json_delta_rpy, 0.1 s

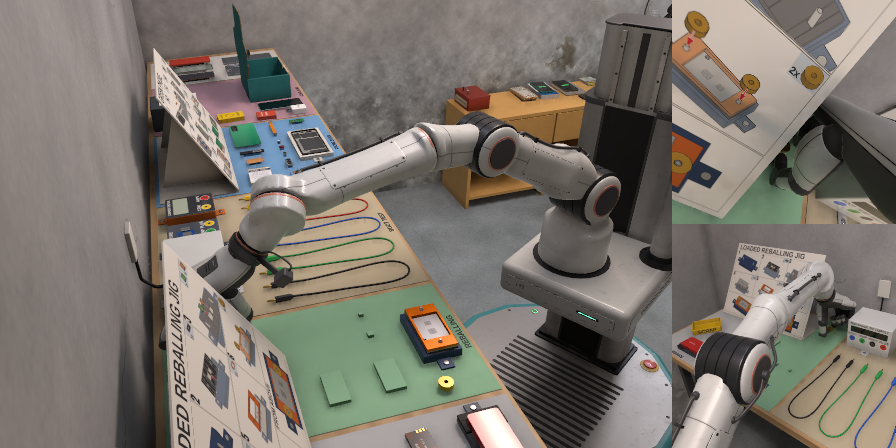R 881 -253 -2, 2 -2 -100, 86 -51 3, 17, tips 24 39 155, 25 94 157, 9 62 106, -14 57 94, -30 56 84. Base. Camera 1254 452 721, -59 -61 -53, -70 71 -4

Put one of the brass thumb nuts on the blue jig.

{"arm": {"grip": 0.02, "thumb": {"thumb_x": 0.0, "thumb_y": -1.9, "thumb_z": 0.0}, "index": {"index_x": 0.0, "index_y": 1.5, "index_z": 0.1}}}
